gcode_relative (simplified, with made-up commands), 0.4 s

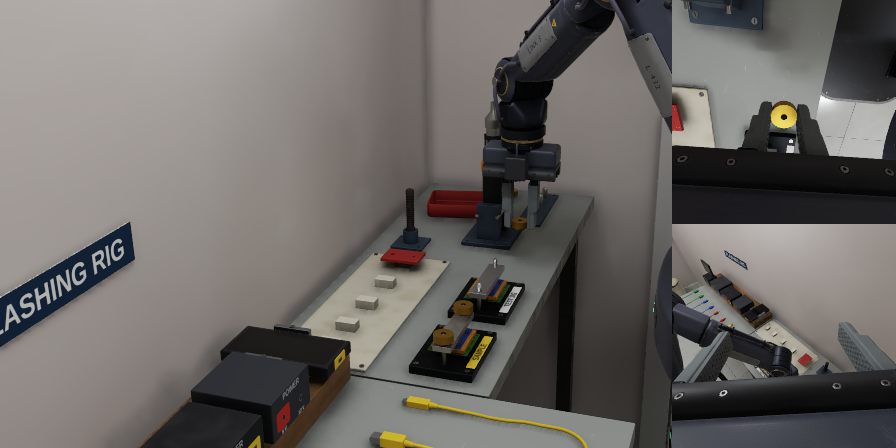R 326 -116 583, 59 70 -41, 77 -64 1, 110. L 391 3 79, 0 0 -100, -100 -1 0, 25. Camera 69 1428 619, 38 -86 -35, -92 -39 -5

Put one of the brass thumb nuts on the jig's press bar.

T1 G91 G1 X-0.1 Y0.5 Z0.1
T2 G91 G1 X12.1 Y80.2 Z-4.9 A-0.4 B0.2 C33.0 S14.9
